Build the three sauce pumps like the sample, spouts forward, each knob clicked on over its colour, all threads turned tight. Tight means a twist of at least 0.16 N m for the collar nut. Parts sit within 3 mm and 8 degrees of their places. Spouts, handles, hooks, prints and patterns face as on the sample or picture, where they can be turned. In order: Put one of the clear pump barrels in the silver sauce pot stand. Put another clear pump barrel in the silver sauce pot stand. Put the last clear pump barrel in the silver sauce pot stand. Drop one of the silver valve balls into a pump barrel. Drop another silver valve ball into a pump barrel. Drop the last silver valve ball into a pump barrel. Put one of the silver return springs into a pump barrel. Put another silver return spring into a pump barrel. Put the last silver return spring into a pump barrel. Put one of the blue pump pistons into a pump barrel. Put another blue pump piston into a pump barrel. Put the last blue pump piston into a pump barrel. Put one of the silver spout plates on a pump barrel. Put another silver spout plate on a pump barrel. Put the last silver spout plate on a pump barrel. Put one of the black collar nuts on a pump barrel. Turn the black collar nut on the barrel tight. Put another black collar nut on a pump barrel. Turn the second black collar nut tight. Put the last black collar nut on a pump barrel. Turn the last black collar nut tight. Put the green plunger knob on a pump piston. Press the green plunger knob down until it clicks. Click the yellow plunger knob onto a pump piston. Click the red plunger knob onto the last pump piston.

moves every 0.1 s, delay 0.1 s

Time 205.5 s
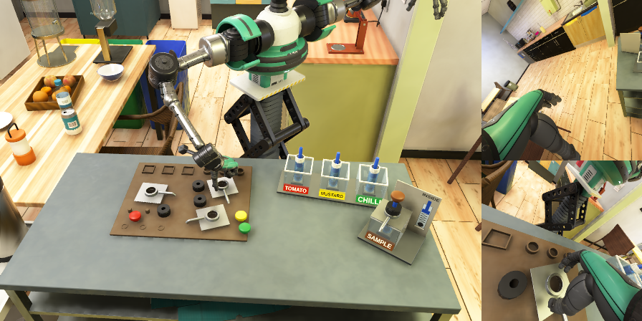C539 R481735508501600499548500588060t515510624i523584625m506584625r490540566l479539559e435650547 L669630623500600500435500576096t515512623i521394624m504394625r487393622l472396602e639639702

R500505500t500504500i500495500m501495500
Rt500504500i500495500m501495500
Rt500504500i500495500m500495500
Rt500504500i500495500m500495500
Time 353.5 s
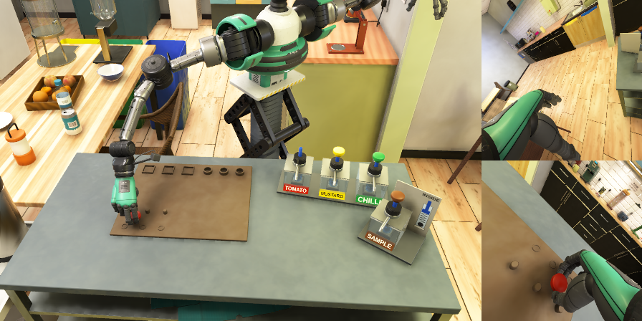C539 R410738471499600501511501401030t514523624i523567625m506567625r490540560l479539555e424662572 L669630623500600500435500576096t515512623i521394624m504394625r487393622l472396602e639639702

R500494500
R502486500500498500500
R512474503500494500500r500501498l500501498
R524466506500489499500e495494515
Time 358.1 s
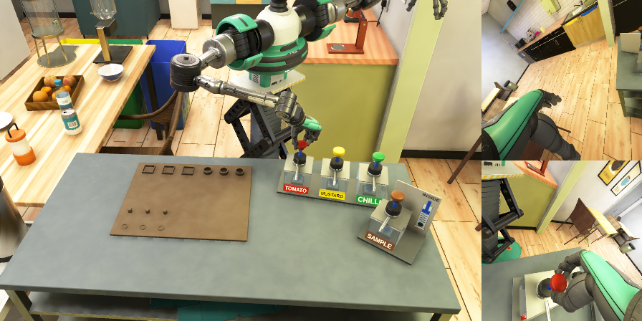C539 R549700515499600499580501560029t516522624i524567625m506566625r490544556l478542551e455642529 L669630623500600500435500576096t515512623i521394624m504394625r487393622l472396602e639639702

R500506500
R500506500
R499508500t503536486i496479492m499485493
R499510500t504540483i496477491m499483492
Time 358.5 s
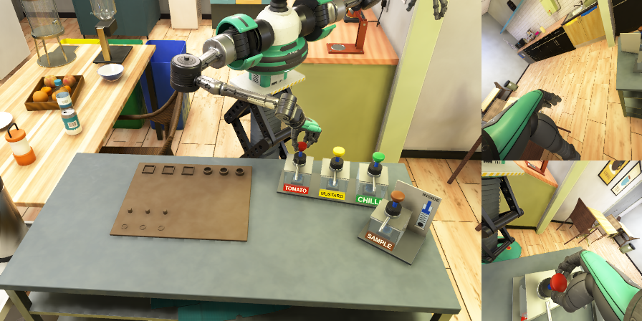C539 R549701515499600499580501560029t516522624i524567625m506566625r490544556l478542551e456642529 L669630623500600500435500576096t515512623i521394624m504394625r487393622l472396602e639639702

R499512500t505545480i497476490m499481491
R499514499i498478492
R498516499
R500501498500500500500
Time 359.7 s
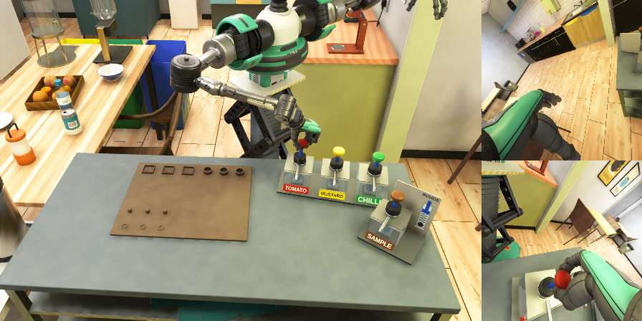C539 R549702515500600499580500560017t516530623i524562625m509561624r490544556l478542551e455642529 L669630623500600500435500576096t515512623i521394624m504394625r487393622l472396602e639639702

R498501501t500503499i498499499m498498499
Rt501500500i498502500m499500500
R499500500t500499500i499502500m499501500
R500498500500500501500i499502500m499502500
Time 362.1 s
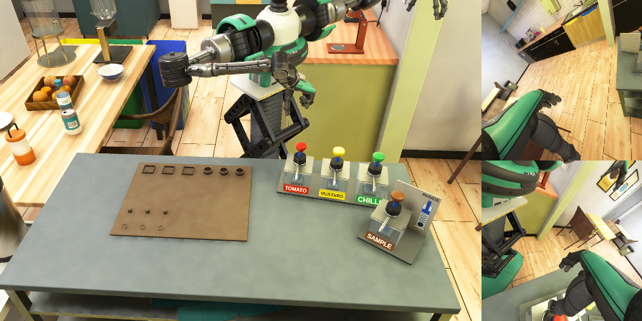C539 R545679537499600500580501560065t515507624i523586625m506586625r490540566l479539560e447642535 L669630623500600500435500576096t515512623i521394624m504394625r487393622l472396602e639639702

hold
hold
hold
hold
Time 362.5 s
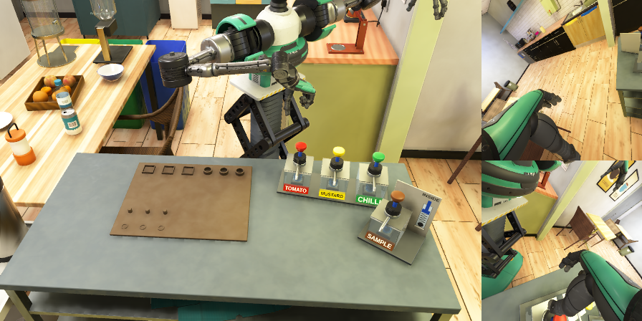C539 R545679537499600500580501560065t515507624i523586625m506586625r490540566l479539560e447642535 L669630623500600500435500576096t515512623i521394624m504394625r487393622l472396602e639639702

hold
hold
hold
hold
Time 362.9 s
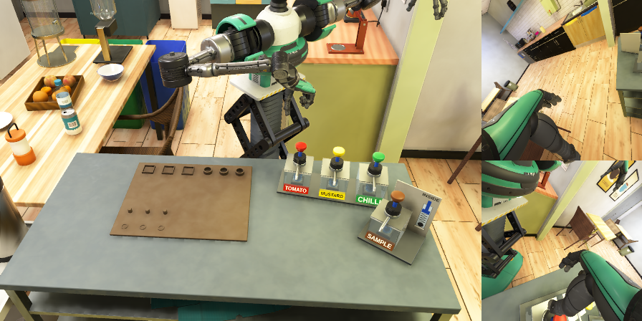C539 R545679537499600500580501560065t515507624i523586625m506586625r490540566l479539560e447642535 L669630623500600500435500576096t515512623i521394624m504394625r487393622l472396602e639639702

done
